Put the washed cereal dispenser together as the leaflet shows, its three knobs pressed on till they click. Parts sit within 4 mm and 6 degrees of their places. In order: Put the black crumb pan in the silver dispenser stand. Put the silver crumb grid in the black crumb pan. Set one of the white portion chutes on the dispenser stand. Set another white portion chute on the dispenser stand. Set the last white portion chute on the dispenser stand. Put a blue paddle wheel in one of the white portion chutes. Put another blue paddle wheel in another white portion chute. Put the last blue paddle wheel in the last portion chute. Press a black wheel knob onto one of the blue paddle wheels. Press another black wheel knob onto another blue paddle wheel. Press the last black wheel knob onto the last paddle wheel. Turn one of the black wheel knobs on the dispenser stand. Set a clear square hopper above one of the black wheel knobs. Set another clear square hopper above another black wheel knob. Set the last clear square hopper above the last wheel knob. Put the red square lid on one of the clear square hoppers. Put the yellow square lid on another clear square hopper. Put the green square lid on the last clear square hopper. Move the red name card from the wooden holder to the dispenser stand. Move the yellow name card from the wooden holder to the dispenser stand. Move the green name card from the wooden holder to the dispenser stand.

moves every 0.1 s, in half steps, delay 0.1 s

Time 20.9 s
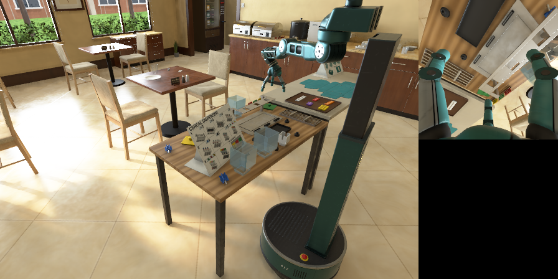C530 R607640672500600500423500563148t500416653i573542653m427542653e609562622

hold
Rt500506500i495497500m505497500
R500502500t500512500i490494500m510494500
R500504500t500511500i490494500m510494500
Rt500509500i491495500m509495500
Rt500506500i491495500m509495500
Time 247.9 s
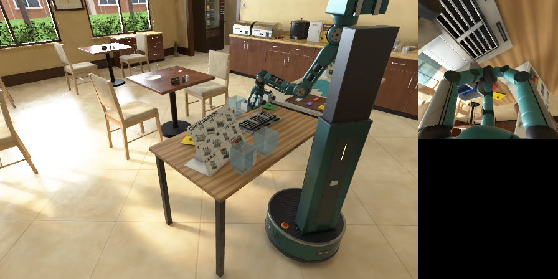C530 R571667655472596493469484406016t500483651i515509652m487508651e634620604

R505504504464500538500t501522488i472480478m526487482
R502504503478500525500t501522488i472480478m526487482
R501502502492500510500t501522488i472480478m526487482
Rt501522488i472480478m526487482
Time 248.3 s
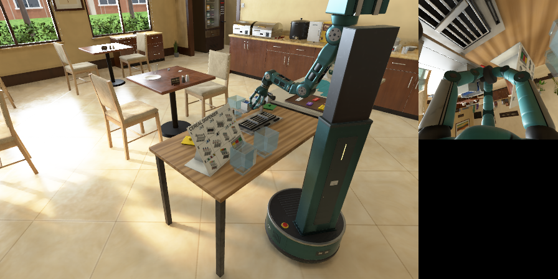C530 R572667655449581471478455414016t500483651i515509652m486508651e640621607

Rt501522488i472480478m526487482
Rt501518490i477484483m521489486
Rt500507497i490493495m509496496
Rt500499500i501500500m499500500
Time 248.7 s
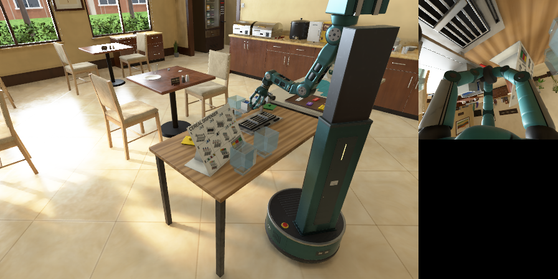C530 R572667655448580471478454414017t500483651i515509652m486508651e640621607

Rt500499500
Rt500499500i501501500m499501500
Rt500498500i501501500m499501500
Rt500496500i503501500m497502500
Ri502501499
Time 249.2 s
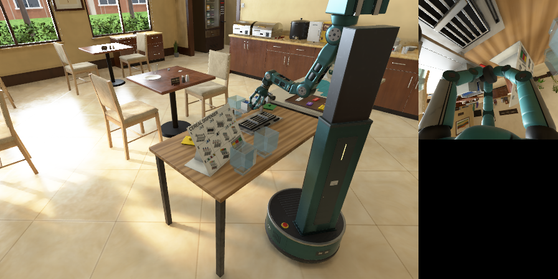C530 R572667655448580471478454414022t500480652i517510653m484509652e640621607

Rt500499500m497502500
Rt500499500i502501500
Rm498501500
Rm498501501
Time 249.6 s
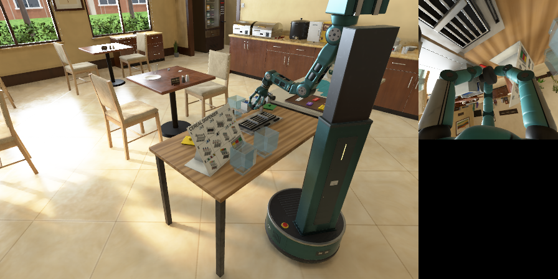C530 R572667655448580471478454414028t500478652i519511652m481511652e640621607

Rt500499501
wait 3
R508486505
R517472509
R525462515
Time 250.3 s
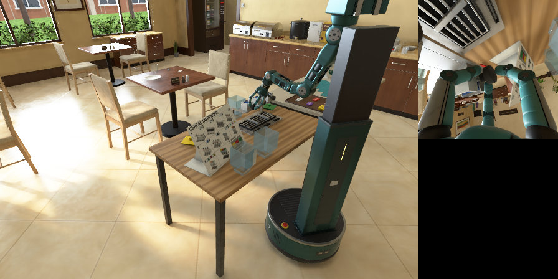C530 R572666656448580471478454414031t500476653i520512652m479512653e641621607

R533454520502500499500
R542454531510500489500
R550462545523500479500
R558476558534498468500
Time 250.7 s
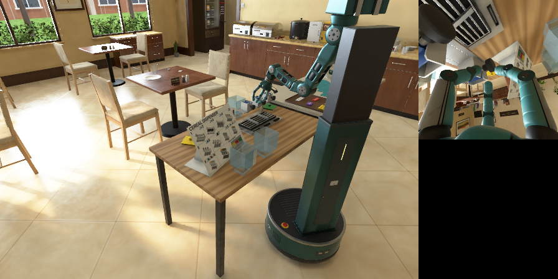C530 R580657661451583474476458412031t500476653i520512652m479512653e642620609

R569490568542500461500
R578494575544500457500
R584492578544500457500
R581488573544500457500
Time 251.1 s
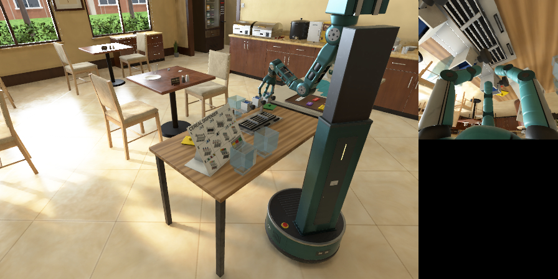C530 R596654676476597500469493405031t500476653i520512652m479512653e641620609

R573490563540500457500
R555508549532500464500
R536526537525498476500
R522534524513498487500
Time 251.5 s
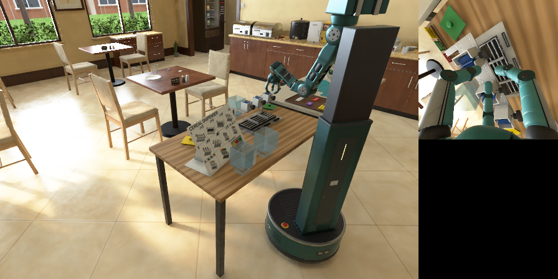C530 R612652690505596528472528408031t500476653i520512652m479512653e643621608

R511530514
R504520507502500499500
R501510502
hold
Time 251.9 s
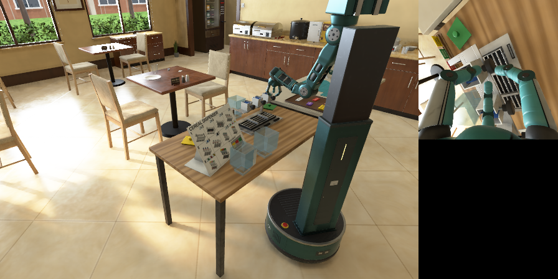C530 R616658694510594533475535410031t500476653i520512652m479512653e644622607

hold
hold
hold
R500510504
R502522508
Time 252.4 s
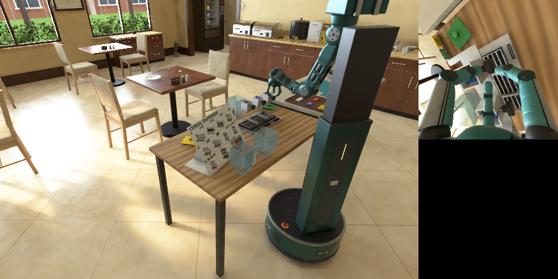C530 R616659694510594534475535410031t500476653i520512652m479512653e644622606

R503526510
R503526510
R504524507
R503520505
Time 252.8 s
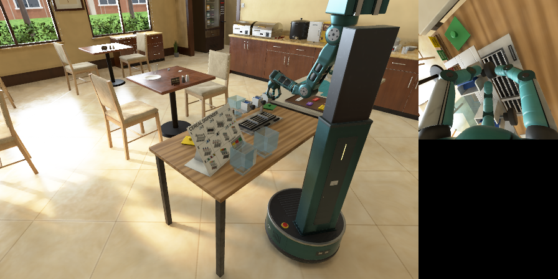C530 R616664696510594533475535410031t500476653i520512652m479512653e644622607

hold
R500502500
hold
hold
Rt500506500i496498501m505497500
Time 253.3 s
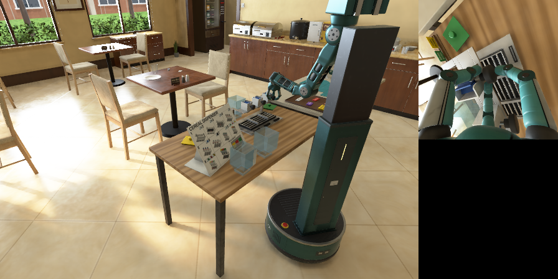C530 R617667697510594534475535410031t500476653i520512652m479512653e644621607

hold
Rt500506500i496497500m505497500
Rt500506500i494497500m505497500
Rt500501499i498499499m505497499
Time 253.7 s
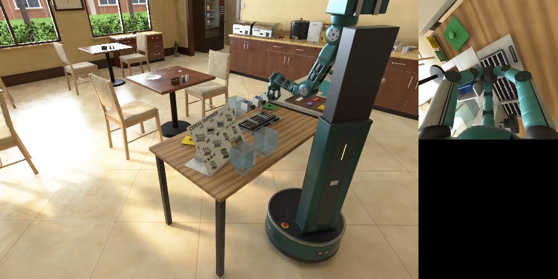C530 R617667697510594534475535410022t500482653i517510653m484509653e644621607

Rt500509495i488493493m511493494
Rt500519490i477487485m522487486
Rt500520490i476486485m523487485
Rt500517491i479488487m521488486
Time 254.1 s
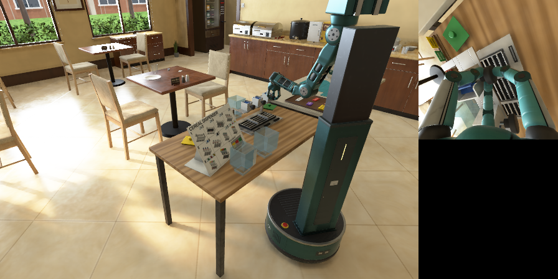C530 R617667697510594534475535410017t500484652i515509652m485508652e644622607

hold
hold
R504500502484502516500
R506500506467502534500
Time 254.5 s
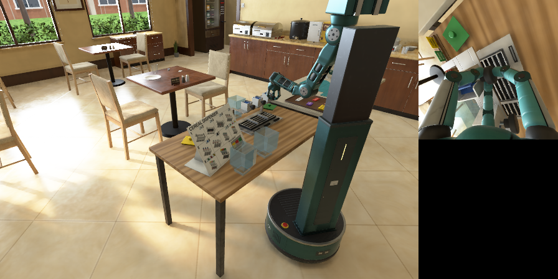C530 R617667697509594532474533409017t500484652i515509652m486508652e644622607

R507500508463500539500
R509502507463498539500
R508502505462500542500
R505502504464500538500
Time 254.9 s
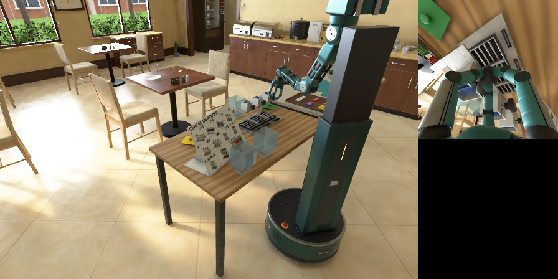C530 R617667697480598505469498405017t500484652i515509652m486508652e647619615

R502500503478500522500t500519490i476486485m523487485
Rt500521488i474485482m526485482
Rt500517492i479488487m520488487
hold
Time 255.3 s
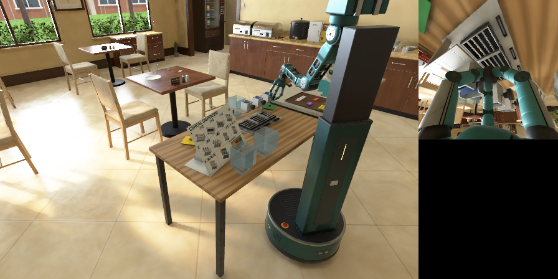C530 R618667697466594492471481406017t500484652i515509652m486508652e649617622

Rt500513494i484491491m516491491
Rt500505498i494497497m506497497
Rt500500499i501500500m499500500
Rt500499500
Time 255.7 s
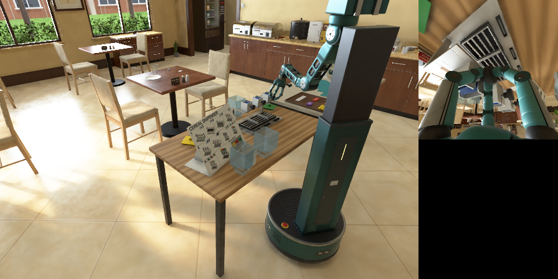C530 R617667697466594492471482406019t500483652i516509652m485509652e649617622

Rt500498500i501501500m499501500
Rt500498500i501501500m499501500
Rt500495500i504502500m495503500
Rt500495500m495503500
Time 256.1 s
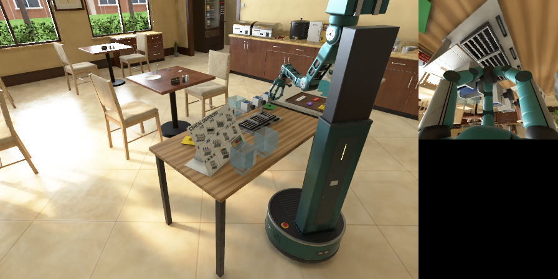C530 R617667697466594492471482406023t500480652i518510653m483510653e649617622

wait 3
R500500500
hold
hold
R505486501
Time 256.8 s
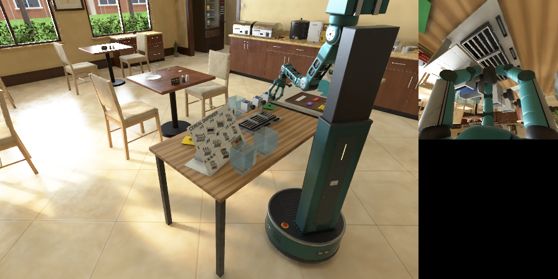C530 R617667697466594492471482406032t500476653i521512653m478512653e649617622

R511468503
R515454505
R515446502500498500500
R506450487502492499500
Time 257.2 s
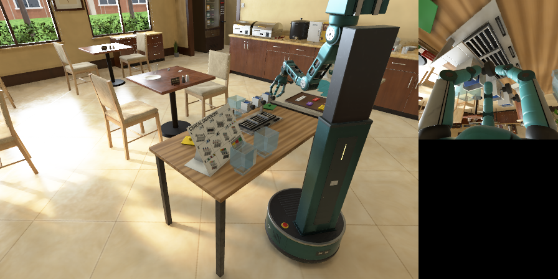C530 R620660698466594492471482406032t500476653i521512653m478512653e650616623

R491462466504486495500
R470476434508478490500
R454486408512470488500
R444496391512464488500
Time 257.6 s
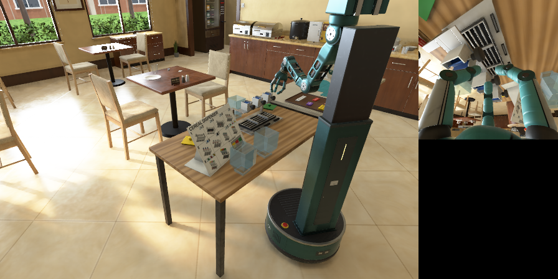C530 R616652688472596493482488402032t500476653i521512653m478512653e649618618

R440504384509462488500
R440508384507464489500
R441512386505464490500
R443512385504462488500
